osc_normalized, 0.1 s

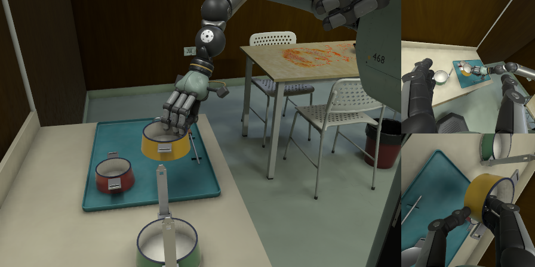R 541 -211 154, 44 36 -82, 61 55 57, 1, tips 0 -4 140, 23 22 146, 0 15 145, -23 26 146. L 413 131 531, 66 -62 -42, -50 -79 37, 126, tips 0 76 145, 23 -74 147, 0 -74 147, -23 -74 147. Base. Camera 700 544 565, -24 -84 -48, -96 27 0

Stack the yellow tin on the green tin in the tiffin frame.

[0.016, 0.113, 0.096, 0.004, 0.007, 0.024, 1.00, 0.000, 0.000, 0.000, 0.000, 0.000, 0.000, 0.000, 0.000, 0.000, 0.000, 0.000, 0.000, -0.002, 0.000, 0.001, 0.000, 0.000, 0.000, -1.00, 0.000, 0.000, 0.000, 0.000, 0.000, 0.000, 0.000, 0.000, 0.000, 0.000, 0.000, 0.000, 0.000, 0.000, 0.000]
